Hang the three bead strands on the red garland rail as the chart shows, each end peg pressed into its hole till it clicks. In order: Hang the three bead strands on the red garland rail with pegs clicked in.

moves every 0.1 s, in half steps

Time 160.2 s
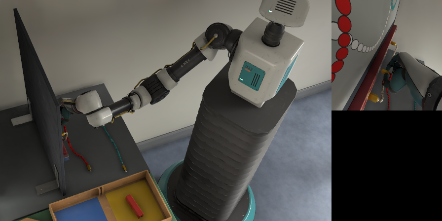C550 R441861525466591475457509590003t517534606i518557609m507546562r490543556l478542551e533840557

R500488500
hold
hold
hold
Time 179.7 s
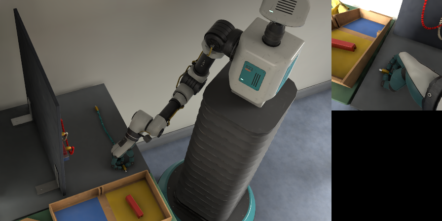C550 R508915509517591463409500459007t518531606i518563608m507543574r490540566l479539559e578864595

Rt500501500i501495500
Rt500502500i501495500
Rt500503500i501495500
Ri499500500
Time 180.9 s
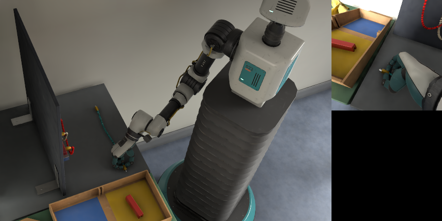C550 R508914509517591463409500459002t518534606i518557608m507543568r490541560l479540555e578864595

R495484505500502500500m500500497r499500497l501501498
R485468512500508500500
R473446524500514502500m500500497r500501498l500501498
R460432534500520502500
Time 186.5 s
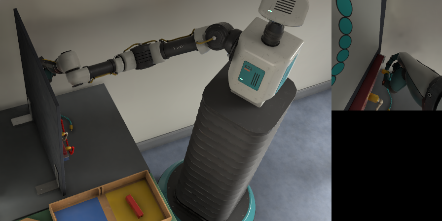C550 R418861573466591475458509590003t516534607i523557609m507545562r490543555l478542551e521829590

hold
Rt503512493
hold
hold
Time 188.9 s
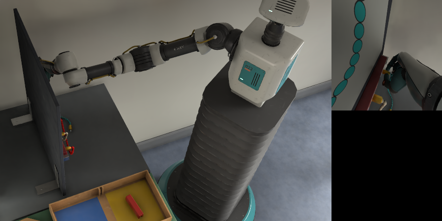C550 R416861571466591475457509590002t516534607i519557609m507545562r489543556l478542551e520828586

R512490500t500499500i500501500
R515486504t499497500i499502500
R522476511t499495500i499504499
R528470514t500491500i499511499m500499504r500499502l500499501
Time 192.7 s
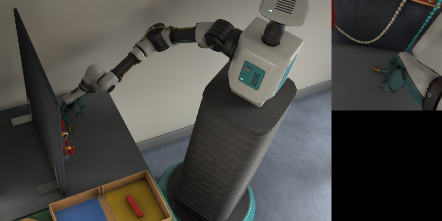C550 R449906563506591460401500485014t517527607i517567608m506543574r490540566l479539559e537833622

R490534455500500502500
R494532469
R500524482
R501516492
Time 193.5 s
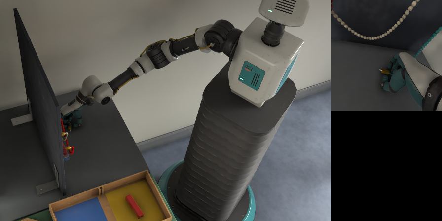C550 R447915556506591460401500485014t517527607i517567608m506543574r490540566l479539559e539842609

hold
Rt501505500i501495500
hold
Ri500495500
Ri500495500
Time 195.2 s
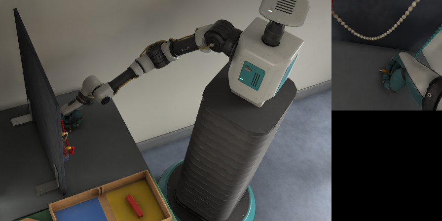C550 R447914556506591460401500485002t518533607i518557608m506544568r491540560l479540555e539842609

Rm500500497r499500497l500500498
hold
R502498498m500500497r500501498l500501498
hold
hold
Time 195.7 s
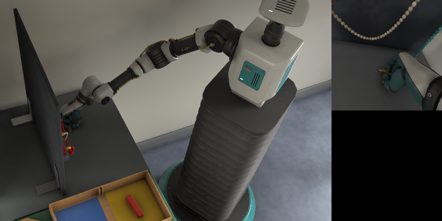C550 R447914556506591460401500485002t518533607i519557608m506544564r490541558l478541553e539842609

R512486502506504501500t500507496i501493496m500501499r500501499l500501498
R523470505510512501500t501508496i502492496
R524452499509526495500t500506497i501494497m500501499r499501499
R515440490505542489500t501507496i501493496r499501499
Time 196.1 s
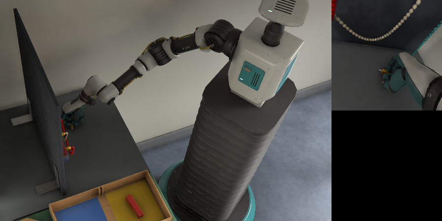C550 R450910557504593464400501494003t518533607i519557608m506545563r490542557l478542551e541841614

R504432481502552488500t501508495i501492495
R495430476502558488500t501509495i502491495
R490424471505560491500t500510495i502490494
R492418467510562497500t500511494i502488493
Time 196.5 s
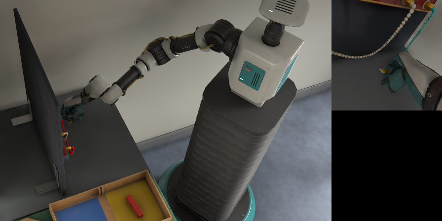C550 R449897553497594466405508531002t519534606i519557608m506545562r490543556l478542551e539841611

R493408465512560502500t501512494
R495400462511560507500
R490400469503560504500
R485404476494560499500
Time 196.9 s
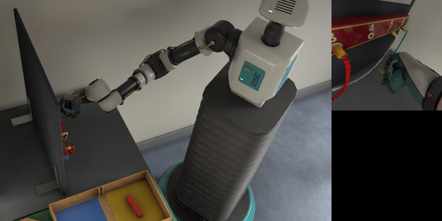C550 R447879547482595475426503567002t518534607i523556608m506545562r490543556l478542551e536846593

R478412483486556500500
R476424485482550502500
R474440485487538510500t502511494i497490493
R478456485494526513500t502507496i497493495
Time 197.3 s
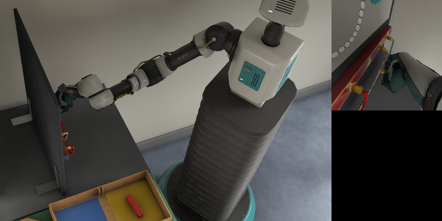C550 R441864544471592474452510587002t518534607i521556608m506545562r490543556l478542551e530842580

R488476487497514510500t502505497i498494497
Ri501495497
hold
hold
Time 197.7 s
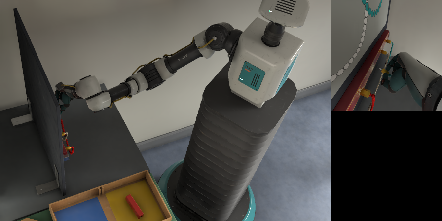C550 R439861543465590475458509590002t519534606i518557608m506545562r490543556l478542551e530841575

hold
hold
hold
hold
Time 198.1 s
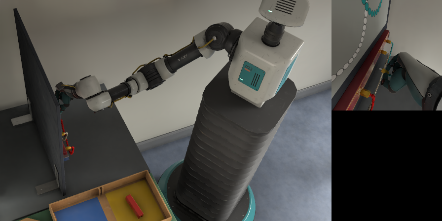C550 R439861543465590475458509590002t519534606i518557608m506545562r490543556l478542551e530841575

hold
R493502495
R485508490502500500500
R482506488
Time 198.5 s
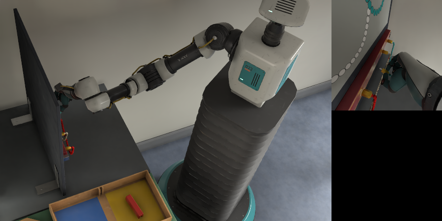C550 R437862542466590475458509590002t519534606i518557608m506545562r490543556l478542551e530841573

R487500492
R491494495
R494494497
R496496497
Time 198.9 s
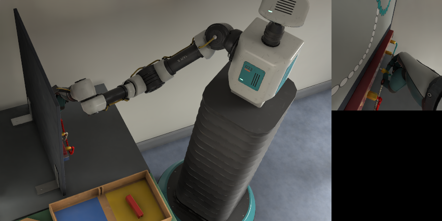C550 R434863541466591476458508590002t519534606i518557608m506545562r490543556l478542551e529839570

R497496496
R498492500t499505498i501494497
R498486502
R499484504t499506497i501493496
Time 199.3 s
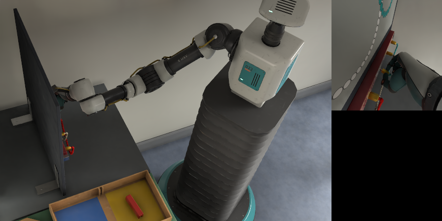C550 R433862540466591476458508590002t518534607i518557608m506545562r490543556l478542551e528838569

R500484502t501508496i502492495
R500486502t502509495i502490494
Rt502510495
Rt502511494i502488493
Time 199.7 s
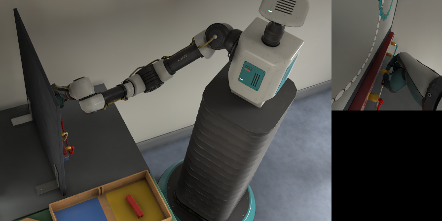C550 R433861541466591476458508590002t518534607i518557608m506545562r490543556l478542551e528838569

Rt502512493i503488492
hold
Rt502515492i503485490
R498490500t503520488i504481486
R496490499i505480485
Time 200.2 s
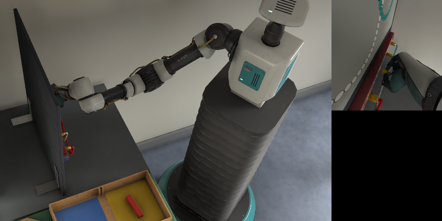C550 R433861541466591476458508590002t517534607i519557608m506545562r490543556l478542551e528838569

R496490497t504522487i505479485
R493492495t504522486
R491492495
R491492495498500502500
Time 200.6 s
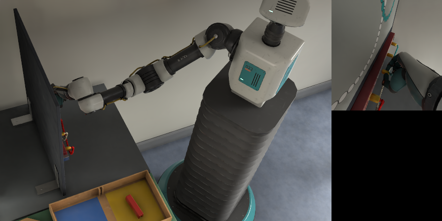C550 R432861540466591476458508590002t517534607i518557609m506545562r490543556l478542551e527837568

R491492495
R491494495
R491494495
R491494495
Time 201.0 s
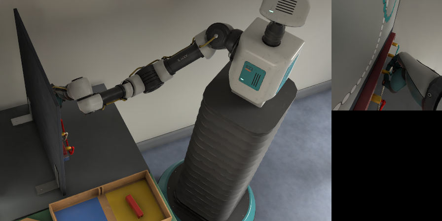C550 R431861540466591475457508590002t516534607i518557609m506545562r490543556l478542551e527837567

hold
hold
R500494500t504516491i503485490
R504492501t501505498i501495498
R508490503t500499500i500501500
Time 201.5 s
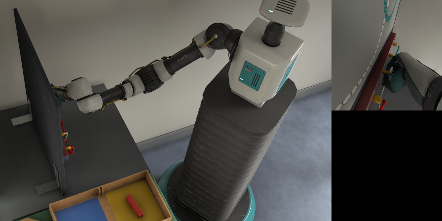C550 R431861540465590475457508590002t517533607i519557609m506545562r490543556l478542551e527837567

R513484506t499496501i499503500
R522476511t500494500i499507499m500500501
R530468516500500502500t500493499i498512499m500499505r500498503l500499501
R544464524496500513500t501496499i499508499m500498507r500498506l501498505
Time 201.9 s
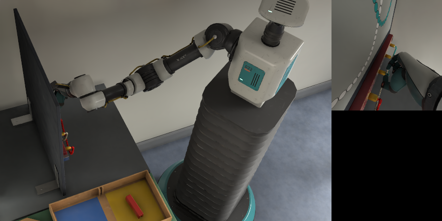C550 R434857541465590475457508590012t516527607i517564608m506544564r490542557l478542551e528838571

R555466531489500522500m500498508r500499504l500498504
R572472537485500526500m500500506r500500502l501499506
R582476541487500524500m500501504r500500502
R586482539489498522500l501499504
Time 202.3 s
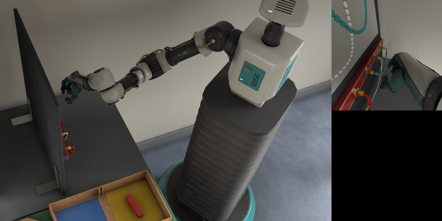C550 R444852547452582470457508590015t517526607i517568608m506543572r490541561l478540557e532842594

R581484535490498517500m500500501r500500502l500500502
R566488527493500511500i500499500m500500501r500500502l500500501
R549492520495500507500r500500502
R529496508r500500502
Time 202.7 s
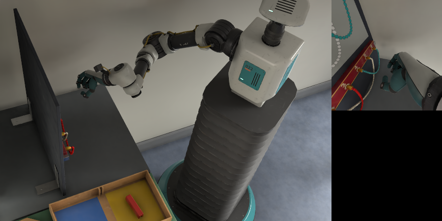C550 R460849554443574465455508589015t517526607i517568608m506543574r490541564l478539559e534833616

hold
hold
hold
hold
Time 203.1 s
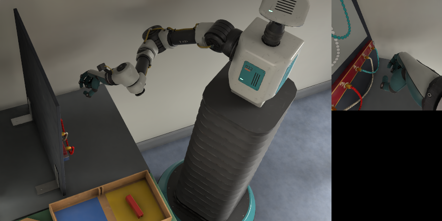C550 R461849554443574464455509589015t517526607i517567608m506544574r490541566l478539559e533830619

hold
R499496496
hold
hold
hold
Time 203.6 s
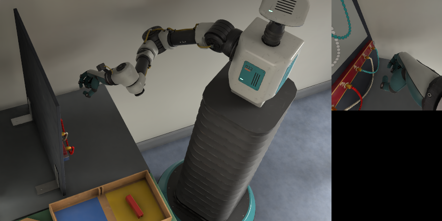C550 R461849554443574464455509589015t517526607i517567608m506544574r490541566l478539559e533831618

R502498498
hold
hold
hold
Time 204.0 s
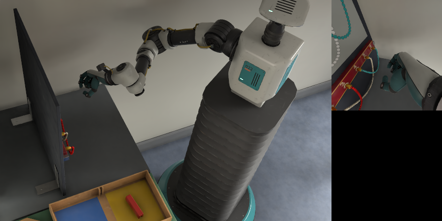C550 R461849554443574464455509589015t517526607i517567608m506544574r490541566l478539559e533831619

hold
hold
